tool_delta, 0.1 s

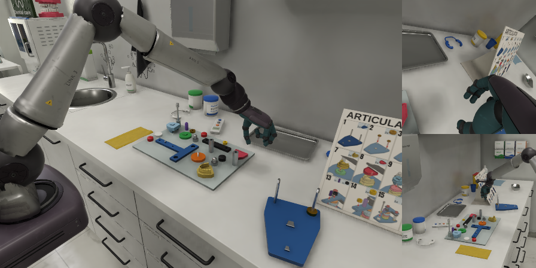R 184 403 693, 4 100 2, 99 -3 -10, 40, tips 15 20 125, 24 75 125, 6 74 125, -10 40 66, -22 39 60. Base. Camera 549, 0 48 88, 100 1 0

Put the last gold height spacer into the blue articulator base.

R567442506501499494500t500501500i500500500m500499500r500500500l500500500
